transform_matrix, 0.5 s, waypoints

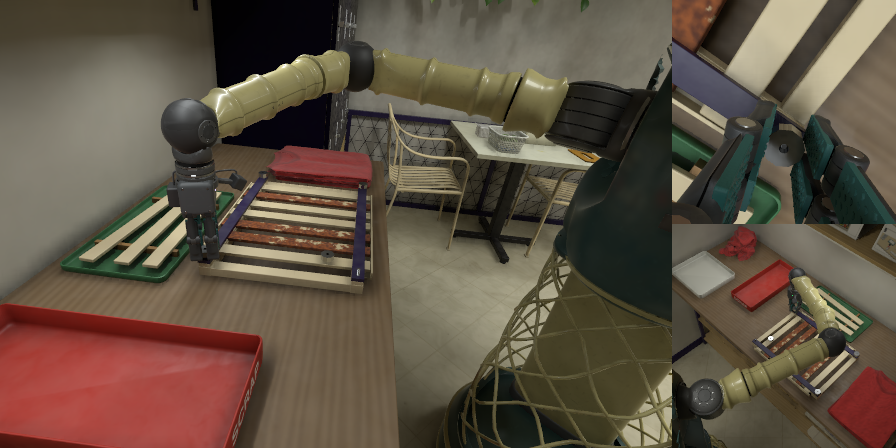R 739 -610 65, 0 0 -100, 48 88 0, 24. Base. Camera 971 -38 457, -62 -61 -49, -73 68 8
matrix: -0.878 0.479 -0.002 0.739 0.479 0.878 -0.001 -0.610 0.001 -0.002 -1.000 0.065; gripper: 0.024
base: 0.000 0.000 0.000

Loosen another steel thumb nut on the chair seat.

matrix: -0.976 0.218 -0.003 0.739 0.218 0.976 -0.001 -0.610 0.003 -0.001 -1.000 0.065; gripper: 0.036
